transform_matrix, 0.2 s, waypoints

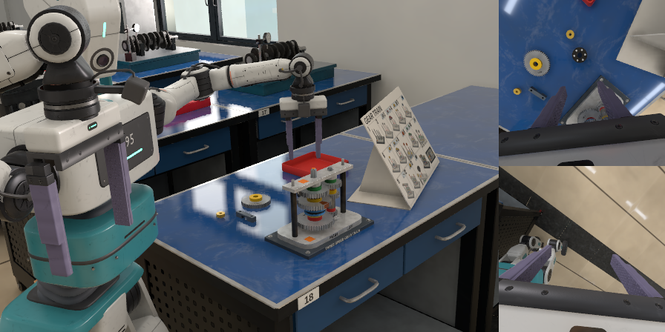R 332 -384 398, 0 0 -100, 0 -100 0, 128. L 339 610 172, 0 0 -100, 94 34 0, 66. Base. Camera 769 -944 731, -34 88 -34, 94 34 -6
right matrix: 1.000 -0.002 0.000 0.332 -0.002 -1.000 -0.001 -0.384 0.000 0.001 -1.000 0.398; gripper: 0.128
left matrix: -0.338 0.941 0.000 0.339 0.941 0.338 0.004 0.610 0.004 0.001 -1.000 0.172; gripper: 0.066
base: 0.000 0.000 0.000

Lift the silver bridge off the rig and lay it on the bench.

right matrix: 1.000 -0.001 0.000 0.333 -0.001 -1.000 0.000 -0.384 0.000 0.000 -1.000 0.398
left matrix: -0.105 0.994 0.002 0.359 0.995 0.105 0.000 0.569 0.000 0.002 -1.000 0.199
